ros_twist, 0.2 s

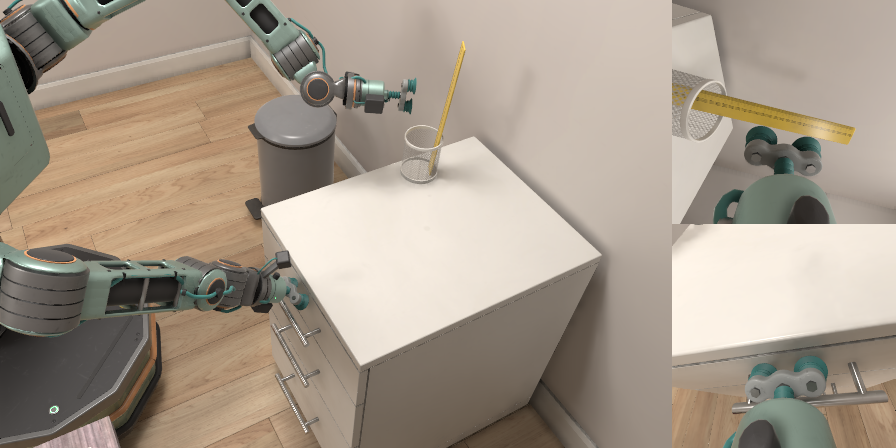R 643 98 57, 49 59 -64, 77 -64 1, 40. L 764 449 307, 96 28 -5, 5 2 100, 40. Camera 903 -611 1027, -18 67 -72, 96 29 3

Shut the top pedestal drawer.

right_twist: {linear: {x: -0.024, y: -0.024, z: 0.006}, angular: {x: 0.00, y: 0.00, z: 0.00}}
right_gripper: {position: 0.040}
left_twist: {linear: {x: 0.000, y: 0.000, z: 0.000}, angular: {x: 0.00, y: 0.00, z: 0.00}}
left_gripper: {position: 0.040}
